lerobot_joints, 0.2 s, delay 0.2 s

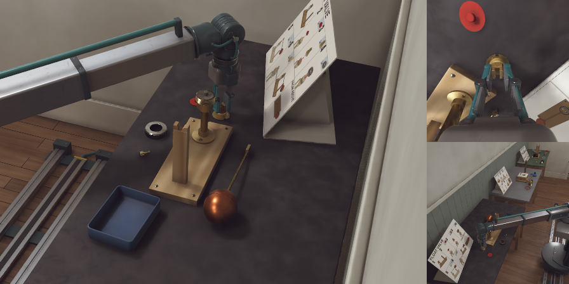R joints -44 96 254 257 0 -96 -90, 739 675 35, 0 0 -100, 71 70 0, 19. Torso joints 488. Camera 1102 -753 1092, -20 75 -63, 95 30 5
{"j1.pos": -44.4, "j2.pos": 96.2, "j3.pos": 253.9, "j4.pos": 256.6, "j5.pos": 0.0, "j6.pos": -96.2, "j7.pos": -90.2, "grip.pos": 20, "t1.pos": 488.3}

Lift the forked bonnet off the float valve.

{"j1.pos": -44.4, "j2.pos": 96.2, "j3.pos": 253.9, "j4.pos": 256.6, "j5.pos": -0.1, "j6.pos": -96.2, "j7.pos": -90.2, "grip.pos": 37, "t1.pos": 488.3}
